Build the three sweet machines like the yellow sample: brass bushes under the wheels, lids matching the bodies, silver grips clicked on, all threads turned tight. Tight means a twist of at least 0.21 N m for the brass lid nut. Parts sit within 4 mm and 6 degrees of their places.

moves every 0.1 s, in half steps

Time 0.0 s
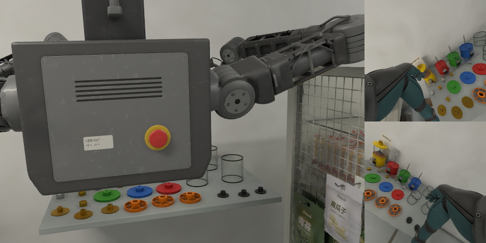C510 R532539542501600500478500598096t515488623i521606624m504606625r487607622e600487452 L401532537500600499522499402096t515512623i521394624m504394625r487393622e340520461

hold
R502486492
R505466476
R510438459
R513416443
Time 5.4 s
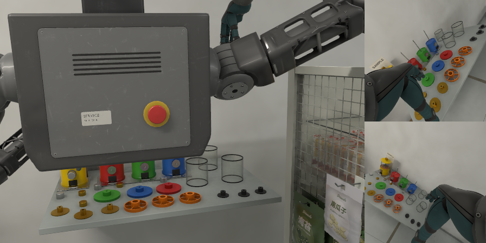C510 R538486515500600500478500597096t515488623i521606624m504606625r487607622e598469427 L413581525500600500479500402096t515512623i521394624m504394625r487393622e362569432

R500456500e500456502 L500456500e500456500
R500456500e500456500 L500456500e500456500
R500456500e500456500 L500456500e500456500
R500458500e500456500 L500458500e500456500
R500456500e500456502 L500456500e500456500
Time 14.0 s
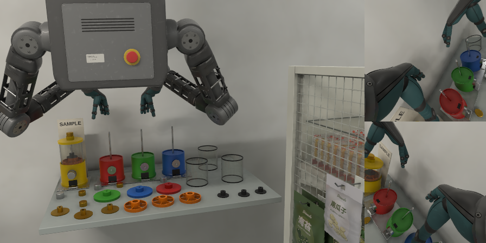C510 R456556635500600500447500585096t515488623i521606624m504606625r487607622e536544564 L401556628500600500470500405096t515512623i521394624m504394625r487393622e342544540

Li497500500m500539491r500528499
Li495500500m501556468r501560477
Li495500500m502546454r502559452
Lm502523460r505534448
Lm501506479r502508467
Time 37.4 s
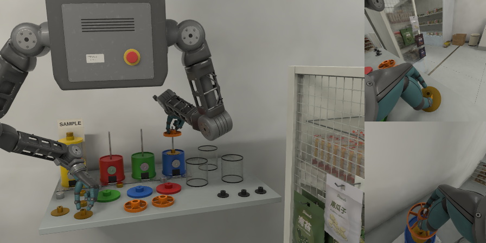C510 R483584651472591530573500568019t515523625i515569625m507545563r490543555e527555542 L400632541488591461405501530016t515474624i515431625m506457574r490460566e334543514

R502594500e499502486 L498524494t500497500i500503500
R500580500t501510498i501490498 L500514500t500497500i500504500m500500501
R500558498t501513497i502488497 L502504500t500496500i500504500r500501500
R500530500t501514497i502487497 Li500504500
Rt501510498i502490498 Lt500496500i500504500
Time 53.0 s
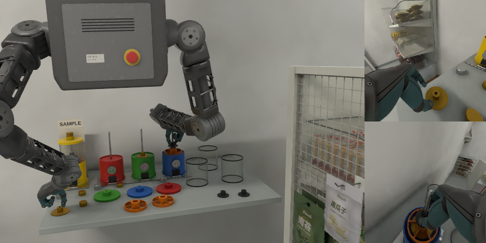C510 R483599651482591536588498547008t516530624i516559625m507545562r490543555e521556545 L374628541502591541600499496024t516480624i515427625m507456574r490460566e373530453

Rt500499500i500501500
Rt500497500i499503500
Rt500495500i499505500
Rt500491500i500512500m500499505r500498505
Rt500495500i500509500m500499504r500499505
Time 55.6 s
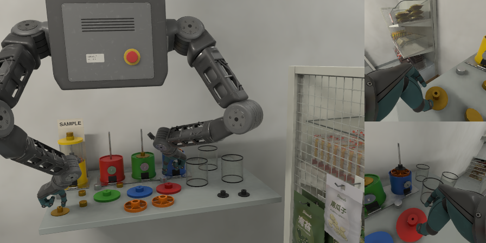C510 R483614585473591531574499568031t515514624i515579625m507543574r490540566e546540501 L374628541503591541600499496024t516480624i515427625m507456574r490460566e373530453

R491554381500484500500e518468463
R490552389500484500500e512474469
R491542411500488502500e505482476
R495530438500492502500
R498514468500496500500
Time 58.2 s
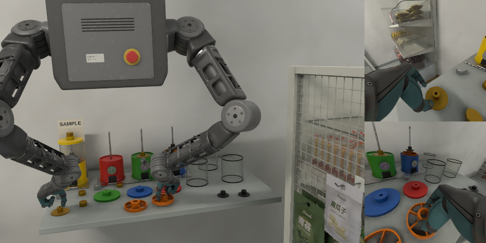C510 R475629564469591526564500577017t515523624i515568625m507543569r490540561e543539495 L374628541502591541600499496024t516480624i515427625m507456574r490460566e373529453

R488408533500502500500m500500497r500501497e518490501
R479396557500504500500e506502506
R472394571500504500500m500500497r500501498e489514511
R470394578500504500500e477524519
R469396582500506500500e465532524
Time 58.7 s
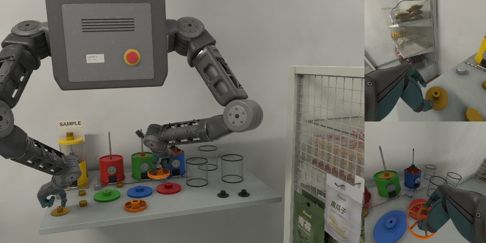C510 R470604577469591527566500575018t515523624i515568625m507543565r490541557e543540497 L374627541502591541600499496024t516480624i515427625m507456574r490460566e373530453

R469396582m500501498r500501499e454540530
R468396580502504500500e446544537
R470396580502504500500e437548547
R470396580500506502500e425548558
R467404586500506502500e414548573 L500500500
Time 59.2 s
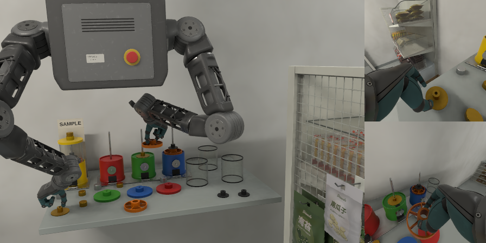C510 R463580595470591528568500573018t515523624i515568625m507544563r490542556e529551507 L374628541502591541600499496024t516480624i515427625m507456574r490460566e373530453

R463416596e418542602
R458442608500504500500e429532626
R457470620500506500500e431520626
R455496622500506500500e445506623
R453514618502504500500e459494618
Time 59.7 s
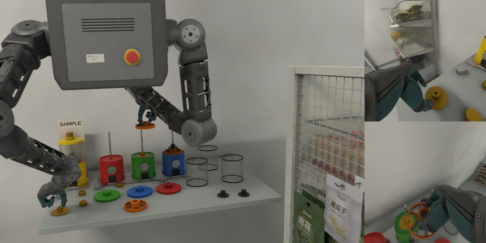C510 R452565625471591529572501570018t515523624i515568625m507544563r490542556e511558536 L374628541502591541600499496024t516480624i515427625m507456574r490460566e373530453

R462518602502504500500e480484607
R472516577e488484579
R483512547e491488546
hold
R500502504
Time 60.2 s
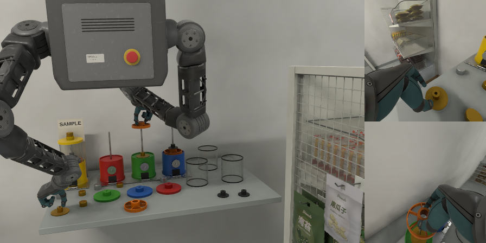C510 R446568642472591530573500568018t515523624i515568625m507544563r490542556e507555553 L374627541502591541600499496024t516480624i515427625m507456574r490460566e373529453

hold
hold
R500522500e514498505 L501506516
R500548500e531494514 L500512528
R500574500e543490520 L502520536t500495500i500505500m500500499r500500499
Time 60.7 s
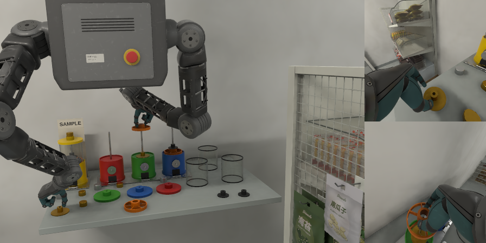C510 R446571642472591530573500568018t515523624i515568625m507544563r490542556e510555554 L374628543502591541600499496024t516480624i515427625m507456574r490460566e374532455

R500588500e533494512 L502524530t500496500i500504500m499500500r499500500e492530530
R500598498500500500500e516500495 L501526518i500504500e489526525
R500596498e503504486 L498524506t500497500i500504500r500500501e493516518
R500578498 L498516498e500506508
R502558500 Li499504500
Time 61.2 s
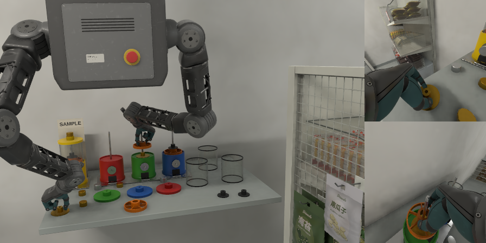C510 R446595642472591530573500568018t515523624i515568625m507544563r490542556e514554554 L375634548502591541600499496015t516475624i516433625m506456574r490460566e373537460

R500530502 Lt499497500i499504500
Li500505500
Lt500497500i501505500
Lt500497501i501505500
Lt500497501i499500500
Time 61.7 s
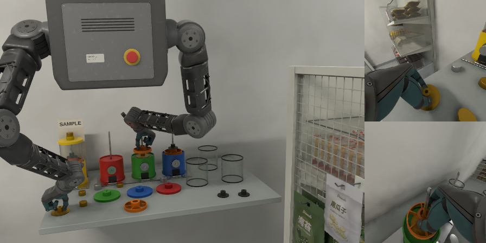C510 R446599642472591530573500568018t515523624i515568625m507544563r490542556e514555554 L375634548502591541600499496010t515472624i516438626m506456574r490460566e373537460

Lt500498500i500504499
Lt501491497i502511496m501500498r500500498
R500500500 Lt501484494i503518493m501500497r500500497
R500504500 Lt502481493i504519492m500500497
R500506500 Lt502480494i503519493m500500497r500500497
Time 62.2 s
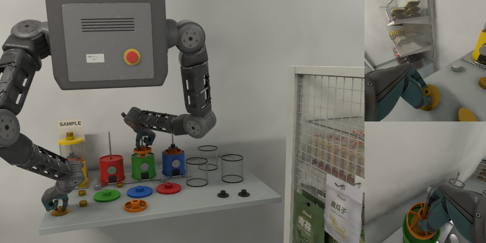C510 R446599642472591530573500568018t515523624i515568625m507544563r490542556e514555554 L375635548503591541600499496007t515470624i517441625m506456571r490460564e373537460

R500510500502500500500 Lt502481494m500500497r500500497
R500510500 Lm500500497
R500512498 Lt503481494m500500497r500500497
R500514498t500519495m500501500r500501499
R500518498 Lm500500497r500499497
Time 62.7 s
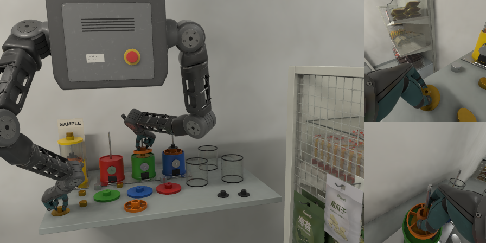C510 R446601643472591532573499568018t517523624i515568625m507545563r490543556e514555553 L375634548502591541600499496007t515470624i516441625m506456567r490459559e373537460

R500498498
Lm500500497r500499498
hold
Lm500499498r500499498
hold
hold
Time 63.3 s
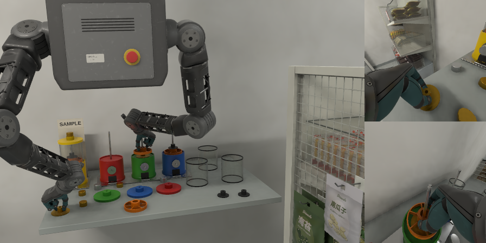C510 R446601642472591531573499568018t515523624i515568625m507545563r490543555e513555553 L375634548502591541600499496007t515470624i516441625m507455563r490458556e373537460

R500498498
R500496498504500500500
R500496498
hold
R498502500502500502500
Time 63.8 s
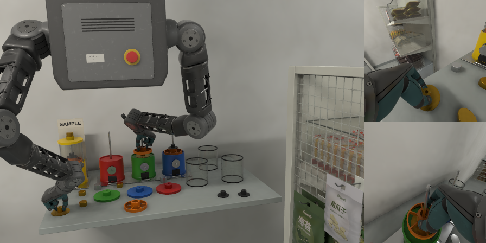C510 R446600642472590533573498568018t515523624i515568625m507545563r490543555e514555552 L375634548502591541600499496008t515470624i516441625m507455563r490458556e373537460

R500508500
R500510500500500500500
R500510500
R498510500
R500512500
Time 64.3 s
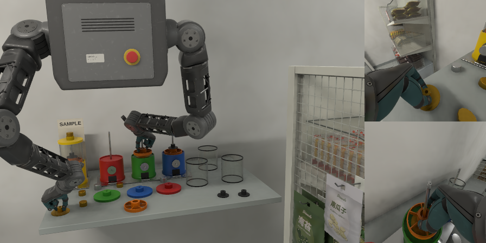C510 R446602642472590533573498568018t515523624i515568625m507545563r490543555e514555552 L375634548502591541600499496008t515470624i516441625m507455563r490458556e373537460

R500512500
R500510500
R500510500
R500510500
R500508500
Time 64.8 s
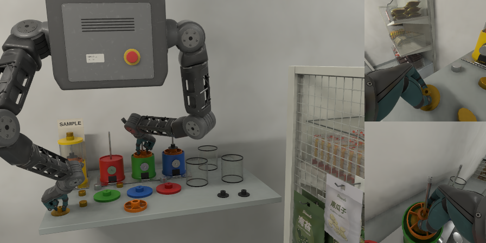C510 R446605642471590533573498568018t515523624i515568625m507545563r490543555e513555552 L375634548502591541600499496008t515470624i516441625m507455563r490458556e373537460

R500504500
hold
hold
Rt500510498i501490498 L500472500
Rt499500500i500499500 L502442506
Rt500498500i500502500 L510418529500506500500
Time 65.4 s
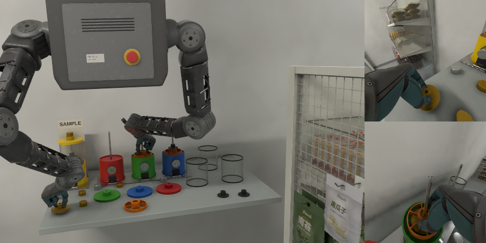C510 R446605642471590533573498568019t515522624i515569625m507545563r490543555e513555552 L375629549503591541600499496008t515470624i516441625m507455563r490458556e373535458

R502498498t500496500i500504500 L521412557500512500500e494498500
R508478492t500493500i500508500m500499503r500499503 L529412584500516500500e495518518
R519452481t500498500i500503500m500499505r500498504 L535416596500516500500e502532534
R543440454500504500500t500502500m500499507r500498506 L538418602502518500500e510540545
R564446429500508500500i500498500m500500506r500498506e569496452 L540418602502518500500e505544556
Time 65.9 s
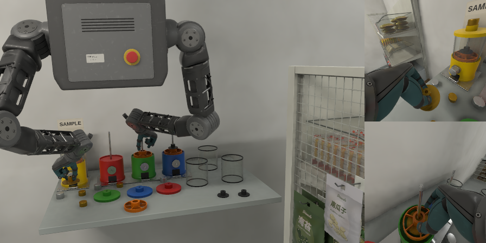C510 R450598638471590534574498567026t515518624i515574625m507544568r490541559e518555549 L382608568508591540599499483008t515470624i516441625m507455563r490458556e373539462

R579476408498518500500m500500505r500499505e570496432 L538420602500518500500e488552573
R584504400498526500500m499500504r500500504e562492421 L538420602500518500500e485552583
R584522396498530500500e555490415 L534420602500518500500e487552593
R584526394500530500500e553484415 L537418600500518500500e486548605
R588526399500532500500m500500501r500500501e551478417 L538420602502520500500e486544617
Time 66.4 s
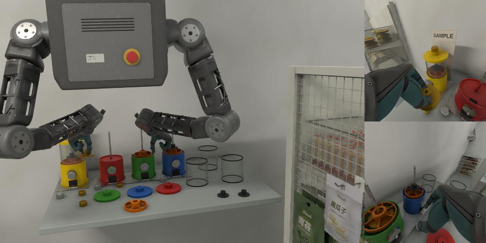C510 R470598613478590538586499551023t515520624i515574625m506544574r490541565e534553529 L393588593514592538595499468008t515470624i516441625m507455563r490458556e371552484

R589526403498532500500e550472423 L536418602502520500500e485534627
R595530409498532500500e550466429 L538420602500518498500e491526634
R601532417498532498500e550460435 L538424604500518498500e492514640
R606536428498532500500e549456443 L540450608500518500500e488502638
R610538434498532500500e547454450 L538478606500518500500e487492625
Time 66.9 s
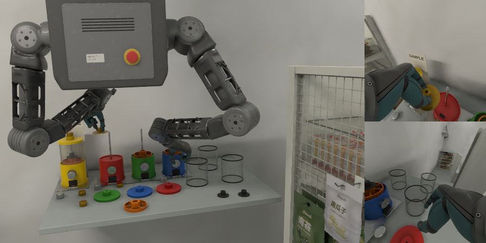C510 R495605591489590541597500525023t515521624i515574625m506544574r490540566e547544511 L403570619520591536588499452008t515470624i516441625m507455563r490458556e369557518

R613540442498532500500e544454458 L531500588500514500500e485486597
R617540450498532498500e540456466 L523508563502510498500e482484567
R620542461498532500500e530460464 L510508533e486490535
R622544465500532500500e509468448
R622544467500532500500e487476437 L502500500500502500500t504480493i503518493r500499500
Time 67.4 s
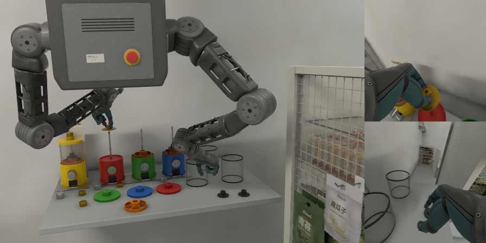C510 R525616579500591542600501498023t515521624i515574625m506544574r490540566e555533500 L408570633523591534584499446008t515470624i516441625m507455563r490458556e366555534

R620544465498530498500e475484439
R618542468498530498500e467494446 L498498500500500500500
R614538470498528498500e460502454
R590530475498522500500e460506466
R563522483500516500500e465508476
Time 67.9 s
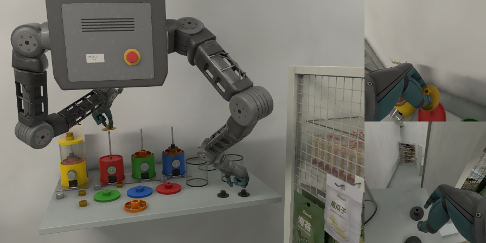C510 R554626570511591539596500473023t515521624i515574625m506544574r490541566e547531487 L408570633523591534584499446007t516470624i516440625m507455563r490457556e365555533

R532512494e479508489
Lt501481493
R500500500
hold
hold
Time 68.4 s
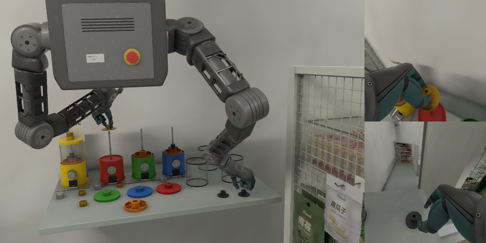C510 R558628569512591539595500470023t515521624i515574625m506544574r490541566e545532486 L408570633523591534584499446007t516470624i516440625m507455563r490457556e366555533

hold
L500500500500500502500
L502502500502500506500
L502504498504500508500
L502506498
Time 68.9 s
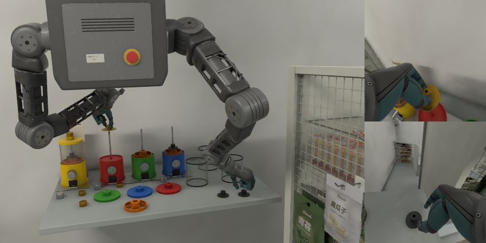C510 R558628569512591539595500470023t515521624i515574625m506544574r490541566e545532486 L408571633519591536584503446007t516470624i516440625m507455563r490457556e366555534

L500510498
L498512500
L500512500
L500510500
L500510500
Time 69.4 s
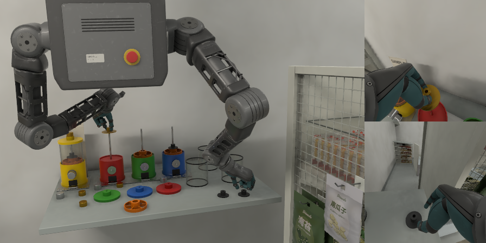C510 R558628569512591539595500470023t515521624i515574625m506544574r490541566e545532486 L408574633519591536584503446007t516470624i516440625m507455563r490457556e365555533

L500510500
L500512500
L500510500
L500510500
L500510500
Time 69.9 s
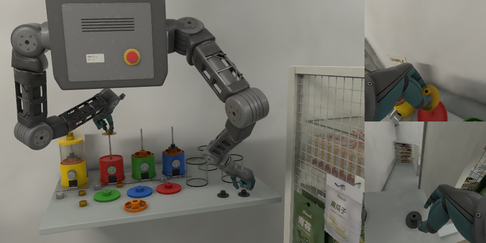C510 R558628569512591539595500470023t515521624i515574625m506544574r490541566e545532486 L408576633519591536584504446007t516470624i516440625m507455563r490457556e365555532

L500512500
L500508500
hold
hold
hold
R501504514500502500500 L500524500
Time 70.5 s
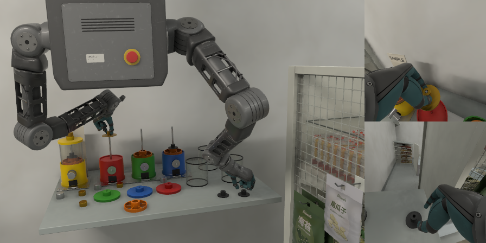C510 R558628569512591539595500470023t515521624i515574625m506544574r490541566e545532486 L408578633519591536584503446007t515470624i516440625m507455563r490457556e365555531

R502512528t500499500 L500554500
R506520536t500505500i500494499m500500499r500500499 L500580500e497502488
R506526528t500504500i500495500m500500501r500499500 L500586500e496500492
R505526518m500500501 L500590500
R502524506t500503500i500497500m500500501r500500501 L500588500
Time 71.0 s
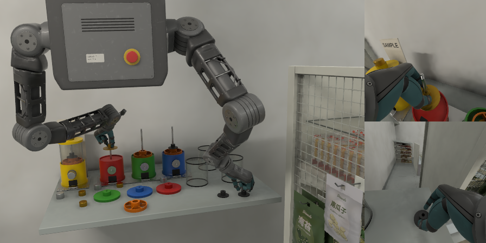C510 R559632576512591539595500469017t515524624i515570625m506543574r490540566e543537492 L408594633519592536584504446007t515470623i516440625m507455563r490457556e365556529

R500514500i500495500 L500572500
R500506498t500503500 L500552500t501486496i502514495
Rt500503500i500496500 L500528500t500495499i501505499
Rt500503500i500495500 Lt500501500i500499500
Rt500503500 Lt500503500i500497500
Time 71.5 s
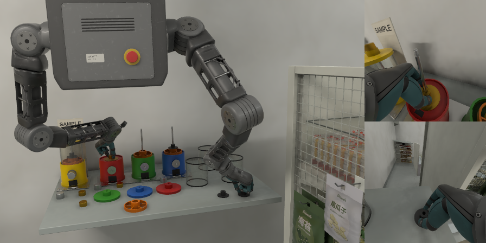C510 R559635576512591539595500469010t515528624i515564625m506543575r490540567e542538493 L408608633519591536584503446009t515471624i516439626m507455563r490457556e367556528

Rt500503500i501495500 Lt500505500i499495500
Rt499500500i500498500 Lt500509500i499489499m500502503r500502504
Rt500507498i501492497m500500498r500500498 L500500500t500510501i500491500m500501503r500503506
Rt501515495i502485494m500500497r500500497 Lt500509500i500494500m500501507r500502507
Rt502520494i503482493m500500497r500500497 Lt499507500m500500506r500501506
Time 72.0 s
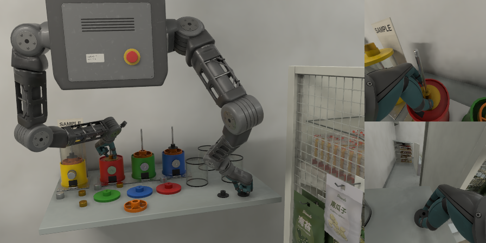C510 R559635576512591539595500469007t515529624i516560625m506544573r490540565e542538493 L408608633519591536584503446023t516480624i515428625m507456567r490459561e367556528

Rm500500497r500500497 Lt499505500m500500506r500500504
Rm500500497r500500497 Lm500500504
Rm500500497r500500497 Lt499501501r500500501
Ri503482493m500500497r500500497 Lr500500501
Lt500499501
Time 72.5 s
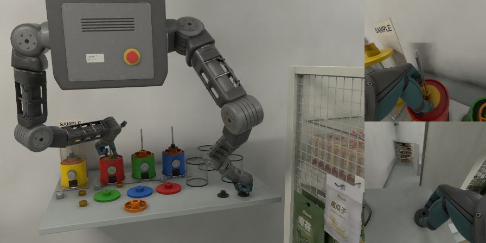C510 R559635576512591539595500469006t515530624i516560625m506544568r490540560e542538493 L408608633519591536584503446026t515484625i515428625m507457573r490460566e367556528

Rm500500497r500501497 Lt500499500m500500501
Lt500498500
R500484500m500500497r500501498 L496490496500500502500
R500458502e515482487 L493466488t500497500e482498493
R485434509498496500500t503519494m500501497r500501499e521476483 L486448465500502500500t500504500i500493500
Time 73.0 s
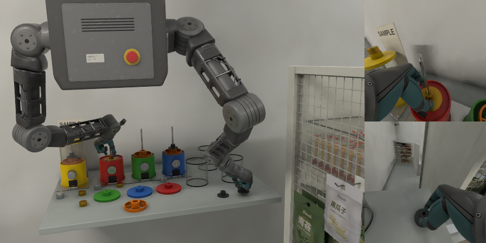C510 R559629576512591539595500469007t515530624i516560625m506544565r490542557e543537491 L407604631519592536584504446024t515481625i515428625m507457574r490459566e366556527

R461420524500488500500e519478487 L480444433500506500500t500504500
R432418536500482500500e512488497 L491468407498514500500
R415420545500476500500e510498509 L522506397498524500500
R411424553500474500500e505508518 L550536395498532498500
R409426555500472500500e503516524 L560546395500534498500
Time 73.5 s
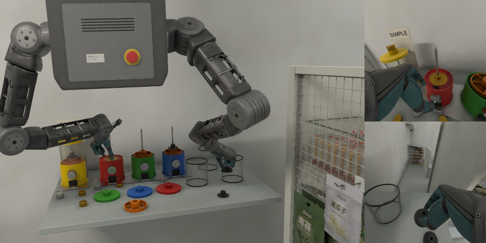C510 R541609587505592540599500487007t516530624i516560625m506545563r490542556e547534491 L412602607526592530573502431032t515485625i515421625m507457574r490459566e354554512

R405426555500474500500e498520532 L558546393500534498500
R405426555500474500500e496526538 L558548395498534498500
R407424557500474500500e491530546 L560546395498534498500
R407426555500472500500e489534551 L560548395498532498500
R407426555500472502500e483536557 L558546395498532498500
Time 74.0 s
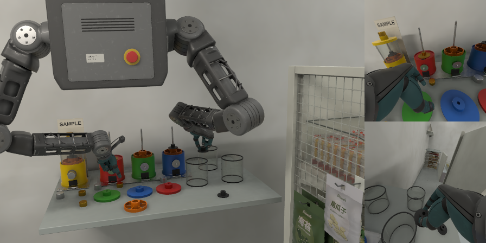C510 R517590601496592540599500511007t516530624i516560625m506545563r490542556e545541502 L426614580534592521550501414032t515485625i515421625m507457574r490459566e348550499

R407426555500472502500e477538563 L558546395498534498500
R405426555500474502500e468540570 L556546397498534498500
R405428555500474500500e460540578 L556544401498532498500
R403434557500472500500e453538584 L549538415498528500500
R401444561500472500500e445534589 L538528436498520500500
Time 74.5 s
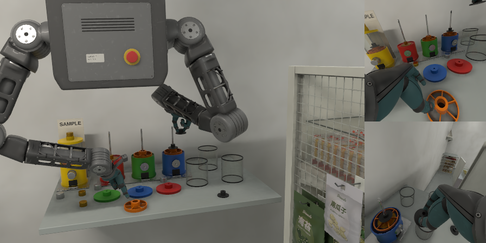C510 R492572615486592537594500534007t516530624i516560625m506545563r490542556e537551520 L440624555539591510526500403032t515485625i515421625m507457574r490459566e348548493

R394456564500472502500e439528589 L522516463500512498500
R390470566500472502500e433522586 L509506484500506498500
R388484566500472502500e431514582 L500502496
R386494566502472500500e432508576
R388502564502474500500e434502568
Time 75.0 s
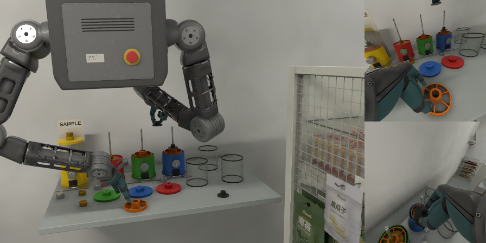C510 R464566631478592533583500556007t516530624i516560625m506545563r490542556e520556543 L441626552540591509522500402032t515485625i515421625m507457574r490459566e348548492

R392512562500474502500e439496561
R409518553500478502500e449494549
R434520538500484502500
R461516522500490502500
R483508509
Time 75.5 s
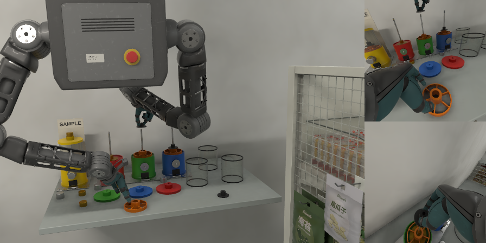C510 R446570642473592529574501567007t516530624i516560625m506545563r490542556e508555554 L441626552540591509522499402032t515485625i515421625m507457574r490459566e348548493

hold
hold
hold
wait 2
R500502500502500498500
R500504500
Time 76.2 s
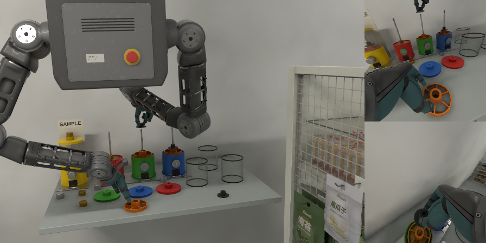C510 R446570642473591530574500567007t516530624i516560625m506545563r490542556e508555554 L441626552540591509522499402032t515485625i515421625m507457574r490459566e348548493

R500508500
R500510500
R500510500
R500510500
R500510500
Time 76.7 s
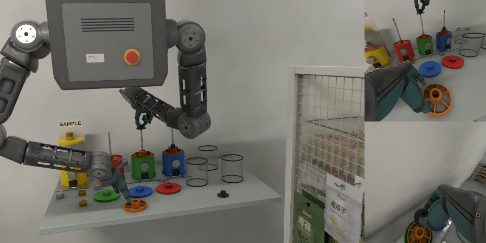C510 R446572642473591530574500567007t516530624i516560625m506545563r490542556e508555553 L441626552540591509522499402032t515485625i515421625m507457574r490459566e348548493

R500512500e512498507
R500512500e517494513
R500510500e517494515
R500510500e511496511
R500512500e508498504
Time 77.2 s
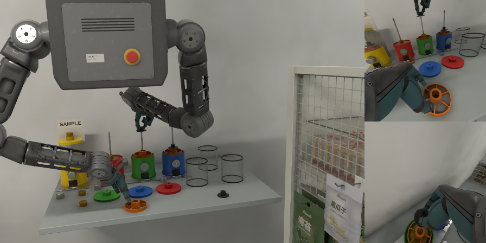C510 R446575642473591530574499567007t516530624i516560625m506545563r490542556e511554556 L441626552540591509522499402032t515485625i515421625m507457574r490459566e348548493

R500512500i503483494r499501499
R500512500
R500510498
hold
hold
